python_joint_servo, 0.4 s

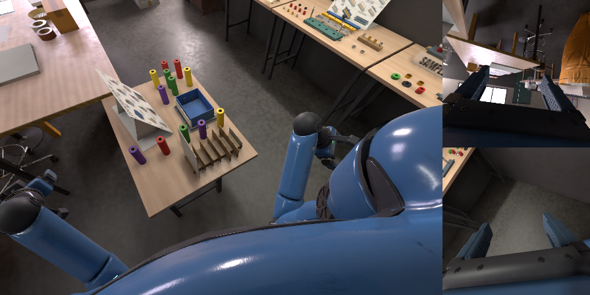R joints 32 -3 133 -52 -112 -109, 256 -514 1172, -30 -67 -68, -79 57 -22, 94. L joints 32 -3 134 0 -78 0, 475 457 1191, 68 41 -60, -52 85 0, 94. Torso joints 845. Base. Camera 93 -23 1755, 48 -17 -86, -34 -94 0
right.servo_j([0.550, -0.048, 2.329, -0.899, -1.948, -1.896])
right.gripper.move(0.094)
left.servo_j([0.552, -0.045, 2.331, 0.005, -1.360, -0.005])
left.gripper.move(0.094)
torso.move(0.845)
base.move(0.000, 0.000, 0.000)

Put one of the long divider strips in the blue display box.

right.servo_j([0.547, -0.048, 2.329, -0.901, -1.950, -1.895])
left.servo_j([0.553, -0.043, 2.327, 0.006, -1.359, -0.006])
base.move(-0.013, -0.065, 0.077)
